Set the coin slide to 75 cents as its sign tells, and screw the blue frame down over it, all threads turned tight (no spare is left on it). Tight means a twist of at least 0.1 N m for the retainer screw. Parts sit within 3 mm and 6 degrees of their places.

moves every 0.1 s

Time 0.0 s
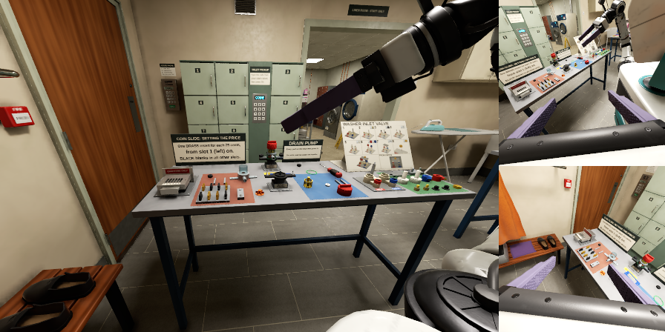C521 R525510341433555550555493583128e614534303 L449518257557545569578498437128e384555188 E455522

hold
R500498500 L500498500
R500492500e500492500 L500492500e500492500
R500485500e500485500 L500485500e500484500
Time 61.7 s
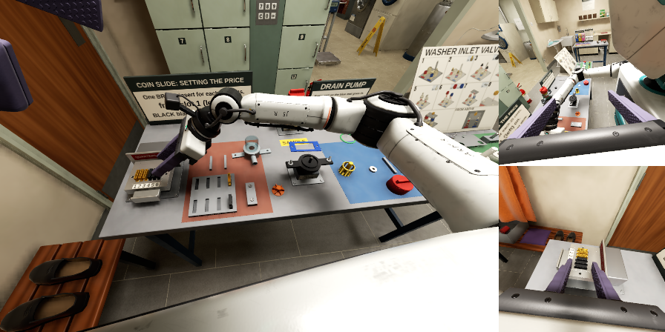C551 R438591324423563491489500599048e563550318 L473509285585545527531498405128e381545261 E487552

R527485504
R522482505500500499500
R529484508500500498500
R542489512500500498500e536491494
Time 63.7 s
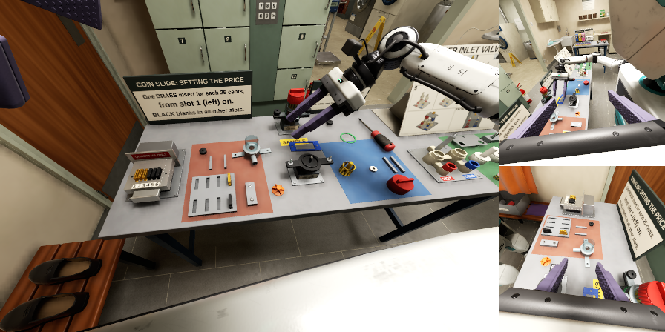C551 R534581353433574497495500600069e618541292 L473508285585545527531498405128e381545261 E487552

R550510515500501497500
R549511515500501497500
R541513513500501498500
R530515510500501498500
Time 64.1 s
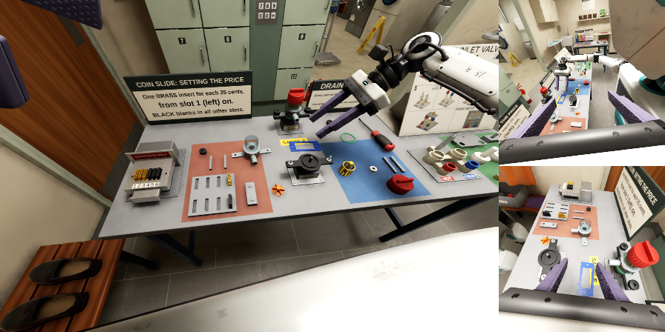C551 R553586359435576498496500600069e621541289 L473508285585545527531498405128e381545261 E487552

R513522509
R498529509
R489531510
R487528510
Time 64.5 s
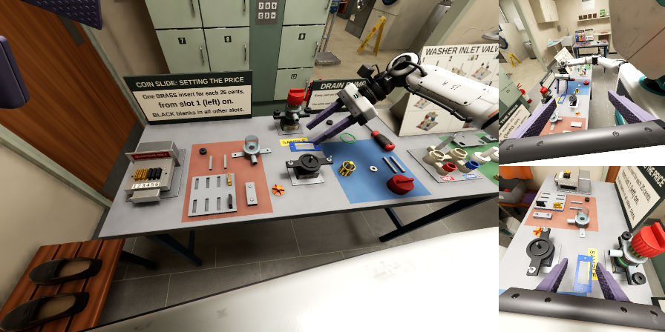C551 R552598362435576498496500600069e618545292 L473508285585545527531498405128e381545261 E487552

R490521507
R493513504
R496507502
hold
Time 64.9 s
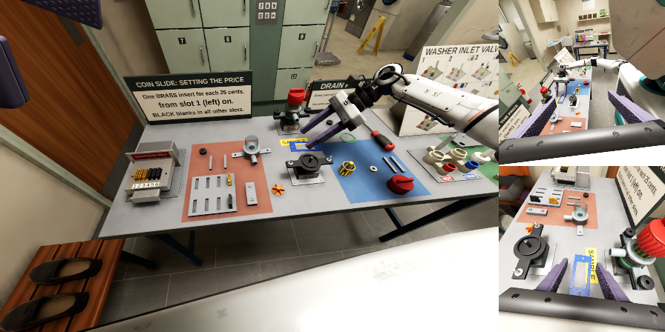C551 R550604364436576498497500600069e616547294 L473508285585545527531498405128e381545261 E487552

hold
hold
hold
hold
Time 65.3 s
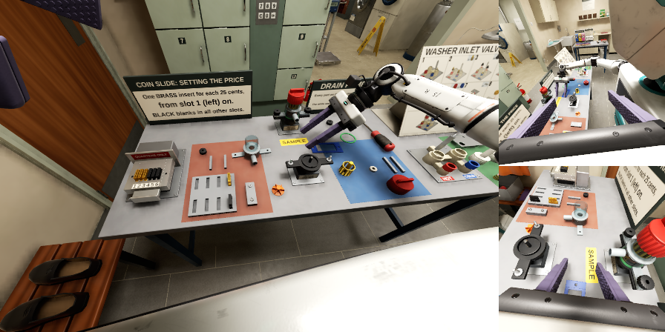C551 R550604364436577498497500600069e616547294 L473508285585545527531498405128e381545261 E487552

hold
R512498498
R524497497e508494492
R534496497e509493491
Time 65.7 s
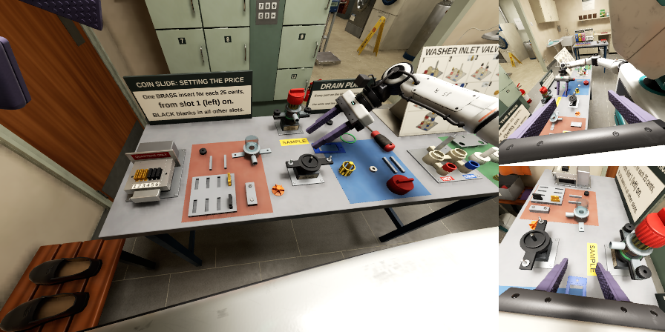C551 R556603363436577498497500600069e618547292 L473508285585545527531498405128e381545261 E487552

R537497496
R532501497
R523505499
R512504500
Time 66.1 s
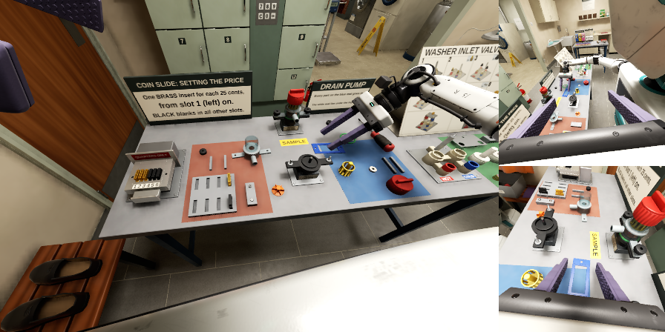C551 R569604363436576498497500600069e620546289 L473509285585545527531498405128e381545261 E487552

hold
hold
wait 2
R503506501
R507512501
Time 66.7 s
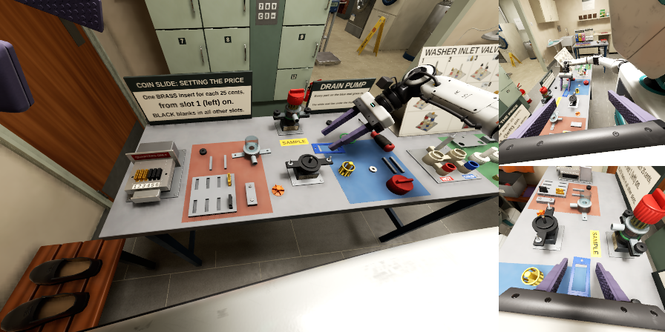C551 R570605363436577498497500600069e620546290 L473509285585545527531498405128e381545261 E487552

R508516501
R506515501
R504513500
R502511500500500500477
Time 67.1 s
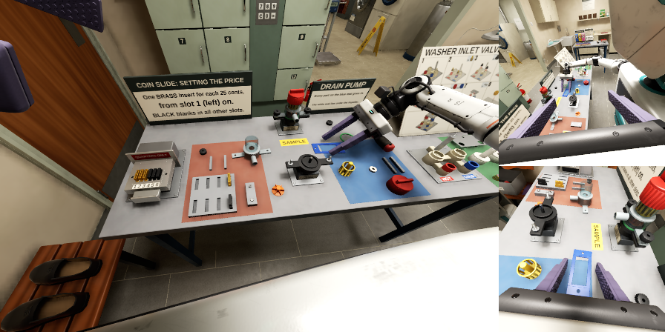C551 R572611363436576498497500600069e619548290 L473509285585545527531498405128e381545261 E487552

R500506500
R500502500
hold
R500500500
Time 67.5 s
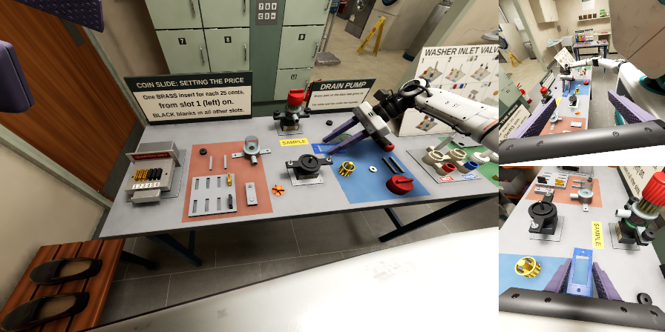C551 R572612363435576498497500600051e619549290 L473509285585545527531498405128e381545261 E487552

R500491500
R500479500500500500492
R500470500
R500467500
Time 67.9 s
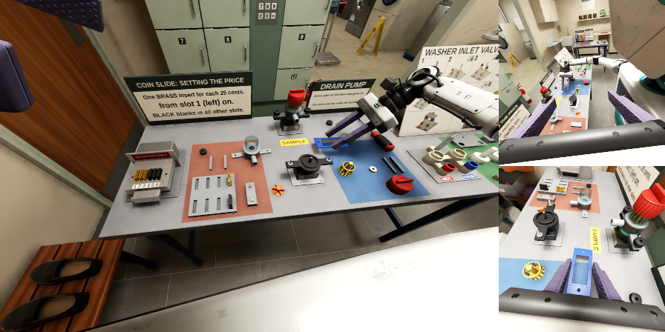C551 R572603363436576498497500600051e620546290 L473509285585545527531498405128e381545261 E487552

R498463500
R495461499
R481465495500499500500
R464472490
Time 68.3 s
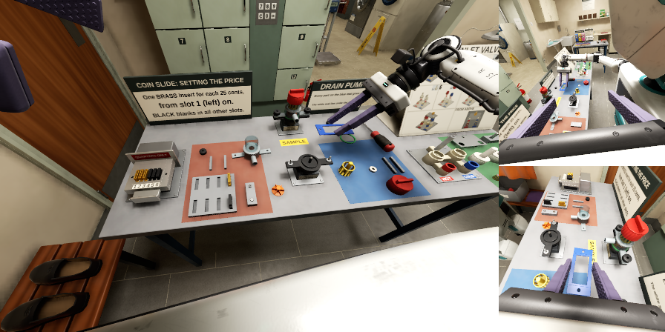C551 R566588361436577498496500600051e621542289 L473509285585545527531498405128e381545261 E487552

R453482487
R450488487500499500500e499494502
R448491486
R448492486
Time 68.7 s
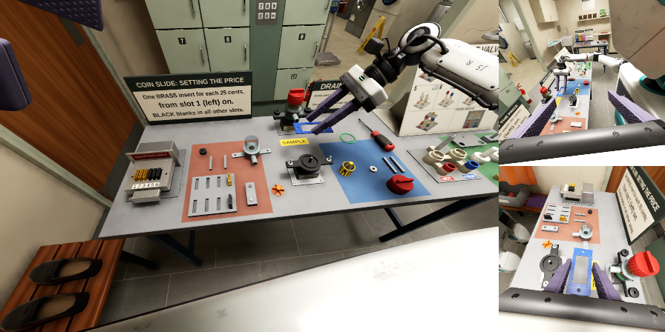C551 R545582355436577497495500600051e620540290 L473508285585545527531497405128e381545261 E487552

R448493486500499501500
R448493486
R448495485
R448496485500499500500
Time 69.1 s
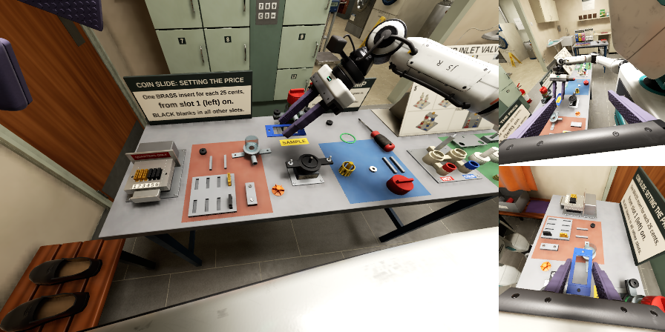C551 R522580349436577496494500600051e616540295 L473508285585545527531498405128e381545261 E487552

R448497486
R448497486500499501500
R448499486500499501500e475496520
R448500486
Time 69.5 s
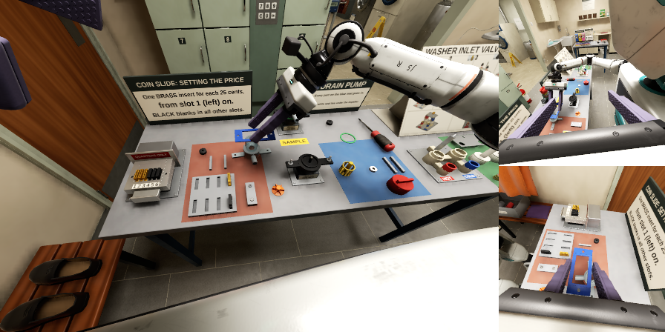C551 R499579343436577495492500600051e605540304 L473508285585545527531498405128e381545261 E487552

R448500486500499500500
R448501485
R448502486
R448503486500499501500
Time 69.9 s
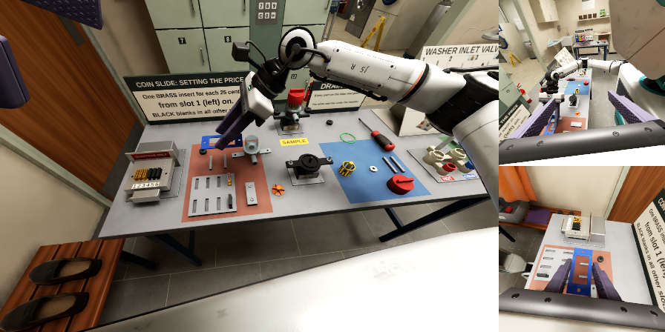C551 R476580337436577494491500600051e590539313 L473508285585545527531498405128e381545261 E487552

R448504486
R449506486
R451507487
R452507487501499500500
